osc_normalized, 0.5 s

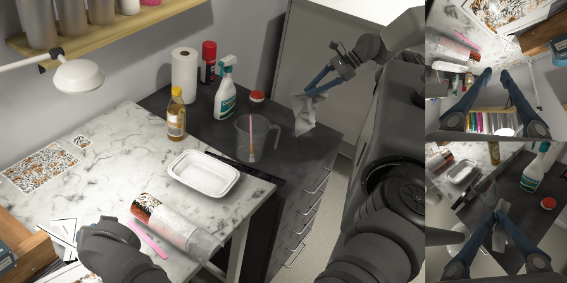R 271 -523 232, 62 39 -68, 53 -85 0, 1. L 581 319 287, 47 -53 -71, 86 45 24, 22. Camera 201 778 1047, 23 -72 -65, -93 -35 6

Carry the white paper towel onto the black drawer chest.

[-0.008, 0.010, -0.102, 0.003, -0.001, 0.016, 1.00, 0.000, 0.000, 0.000, 0.000, 0.000, 0.000, 0.64]
